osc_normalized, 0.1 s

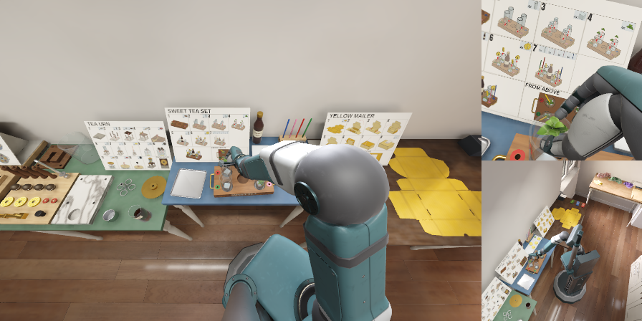R 233 556 150, -28 43 -86, 81 59 3, 15, tips 15 25 124, 15 67 126, 6 44 72. Base. Head 44 57. Camera -10 222 792, 38 38 -84, 70 -71 0

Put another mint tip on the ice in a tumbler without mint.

[0.000, 0.000, 0.000, 0.000, 0.000, 0.000, 0.60, 0.000, -0.018, 0.000, 0.000, 0.015, 0.001, 0.000, 0.000, 0.000, 0.000, 0.000, 0.000, 0.000, 0.000]
